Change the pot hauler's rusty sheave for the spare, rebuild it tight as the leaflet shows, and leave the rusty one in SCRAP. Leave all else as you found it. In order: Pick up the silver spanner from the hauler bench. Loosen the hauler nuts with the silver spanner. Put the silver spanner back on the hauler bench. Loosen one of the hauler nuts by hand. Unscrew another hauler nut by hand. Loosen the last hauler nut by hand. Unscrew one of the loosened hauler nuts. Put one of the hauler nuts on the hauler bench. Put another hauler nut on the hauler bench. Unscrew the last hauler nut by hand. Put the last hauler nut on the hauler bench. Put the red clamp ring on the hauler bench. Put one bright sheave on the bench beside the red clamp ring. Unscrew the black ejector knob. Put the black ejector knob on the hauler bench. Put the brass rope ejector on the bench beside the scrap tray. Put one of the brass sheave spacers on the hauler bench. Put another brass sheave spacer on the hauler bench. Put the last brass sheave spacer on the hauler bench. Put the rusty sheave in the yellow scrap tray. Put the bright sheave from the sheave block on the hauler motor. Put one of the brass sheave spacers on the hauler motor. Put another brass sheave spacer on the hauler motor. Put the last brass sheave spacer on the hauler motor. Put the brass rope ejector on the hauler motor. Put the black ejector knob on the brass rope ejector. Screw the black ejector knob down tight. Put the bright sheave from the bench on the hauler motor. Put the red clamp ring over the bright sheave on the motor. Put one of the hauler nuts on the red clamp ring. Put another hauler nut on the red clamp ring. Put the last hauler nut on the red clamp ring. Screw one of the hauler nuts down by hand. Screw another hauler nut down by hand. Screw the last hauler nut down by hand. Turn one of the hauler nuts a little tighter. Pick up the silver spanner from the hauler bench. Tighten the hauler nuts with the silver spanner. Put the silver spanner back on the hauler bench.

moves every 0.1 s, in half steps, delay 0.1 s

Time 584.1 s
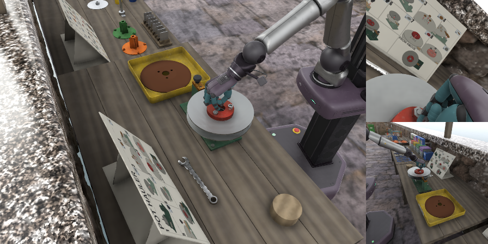C547 R530686439486599493411485456000t521544580i520534617m506543574r490540566l478539560e629600496

R507500515i495525510
R511502518
R512504522i496524508
R515504526i496524507
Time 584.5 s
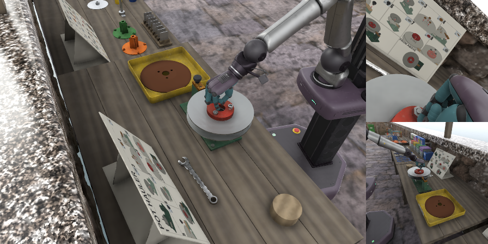C547 R531685440486599492412484456000t521544580i519539621m506543574r490540566l478539560e631599498

R527496516i497518503
R539490514i500497499
R548490508i501491498
R549496504i501491498
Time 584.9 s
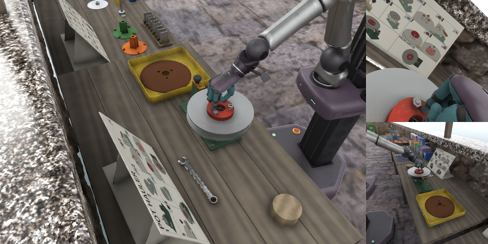C547 R535685444486599492411484456000t521544580i516556627m506543574r490540566l478539560e636597500

R537500502i501495499
hold
hold
Ri500499500
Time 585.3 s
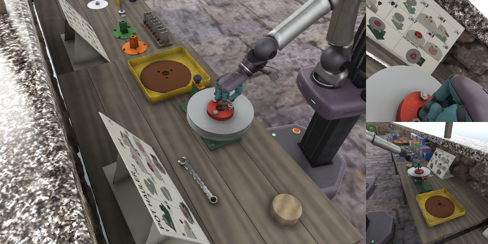C547 R540685444486599493411484456000t521544580i517549625m506543574r490540566l478539560e639596500

hold
hold
hold
R510498512
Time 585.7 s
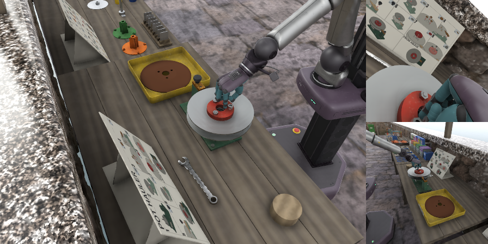C547 R540685444486599493411484456000t521544580i517547624m506543574r490540566l478539560e639596500

R518498521
R521498529
R521498529
R522500525
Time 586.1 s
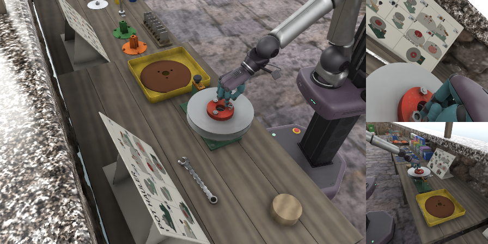C547 R542685446486599492411484457000t521544580i517549625m506543574r490540566l478539560e641595502

R527498516
R527498503
R527498493
R523498482
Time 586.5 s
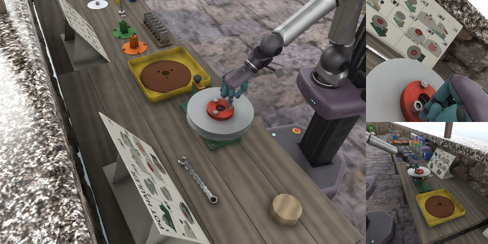C547 R547685448486599493411484456000t521544580i517547624m506543574r490540566l478539560e645594503

R520498474
R510498466i500502501
R498498466
R486500476i499504501
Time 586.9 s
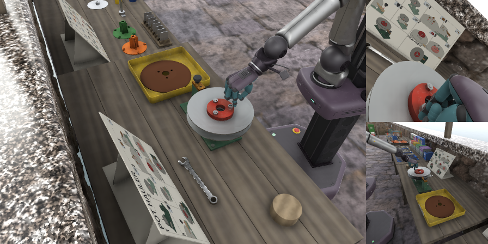C547 R549685444486599493411484456000t521544580i518543623m506543574r490540566l478539560e645594502

R477500486
R471498499i498509503
R469498511i498511504
R472498525i498511504
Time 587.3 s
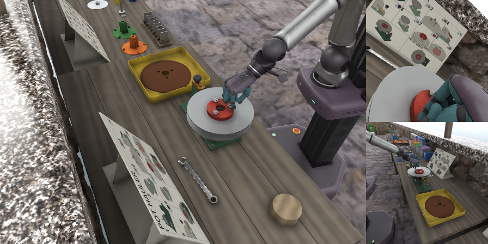C547 R546685441486599492412484456000t521544580i518543622m506543574r490540566l478539560e642595500

R478498538i498510504
R489500544
R504500536i499503501
R516498524i501496499
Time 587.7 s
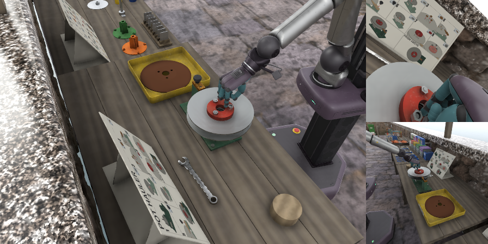C547 R543685447486599492411484457000t521544580i516553626m506543574r490540566l478539560e642595503

R523498514i501495499
R527500503i501494498
R527500493
R524498484
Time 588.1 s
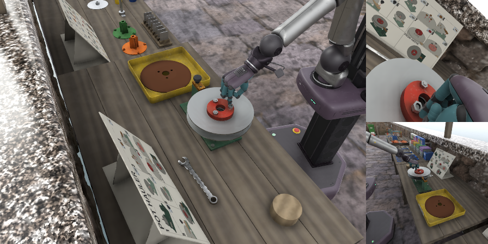C547 R546685448486599493411484456000t521544580i517548625m506543574r490540566l478539560e644594504

R520498474i500501501
R510498466
R500498465i500502501
R486500476
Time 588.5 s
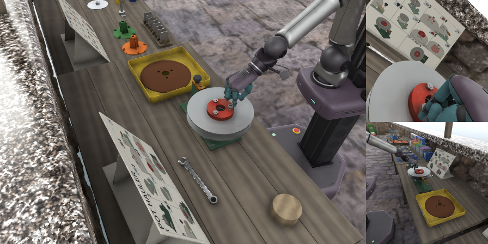C547 R549685444486599493411484456000t521544580i518544623m506543574r490540566l478539560e645594502

R477502486i499503501
R471500499
R469500511
R472500525i499507502
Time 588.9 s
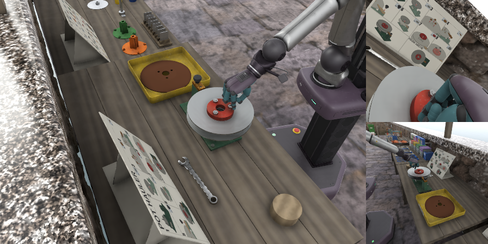C547 R546685441486599492412484456000t521544580i518542622m506543574r490540566l478539560e643595500

R476500537
R484500547i498511504
R493500554i497512504
R510502545i498507502
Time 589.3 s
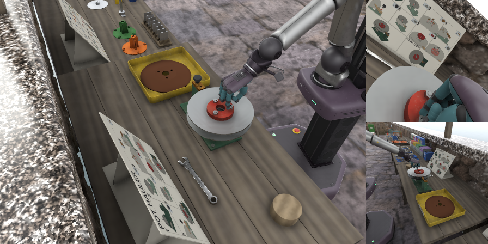C547 R543685445486599492411484456000t521544580i517553626m506543574r490540566l478539560e641595501

R523498518i499504501
R529498501i501495499
R527500491
R523498482i501492498
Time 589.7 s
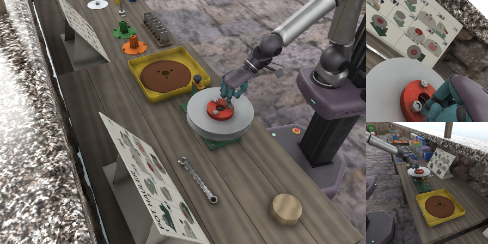C547 R546685449486599492411484457000t521544580i516553626m506543574r490540566l478539560e644594504

R520500474i501496499
R512500465i501496499
R501498461i500499500
R487498472
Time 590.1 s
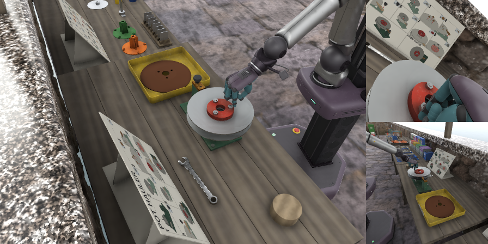C547 R549685445486599492411484456000t521544580i518545623m506543574r490540566l478539560e645594503

R477498486
R471498499i499503501
R470500513i499503501
R474500527i499504501
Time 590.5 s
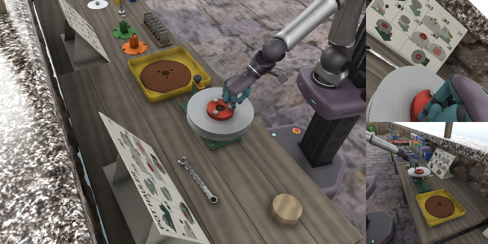C547 R546685441486599492412484456000t521543580i518542623m506543574r490540566l478539560e643595500

R478498538i499505502
R486500547i499505502
R497500551i499505502
R516500534
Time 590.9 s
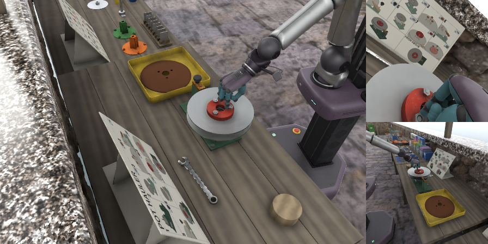C547 R543685446486599492411484457000t521544580i517551625m506543574r490540566l478539560e641595502

R525498516
R527500503i500499500
R527500493i500498500
R524498484
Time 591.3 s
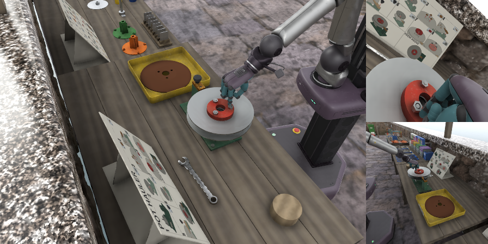C547 R546685449486599492411484457000t521544580i517550625m506543574r490540566l478539560e644595504

R520498472
R510498466
R498498466i500502501
R486500476
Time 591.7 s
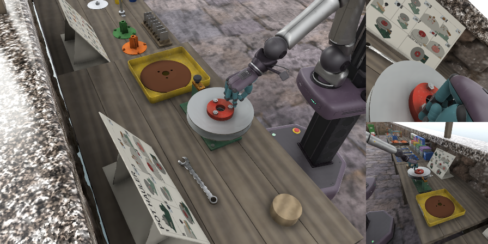C547 R549685445486599493411484456000t521544580i518545623m506543574r490540566l478539560e645594503

R478500488
R481500493
hold
Ri498507503
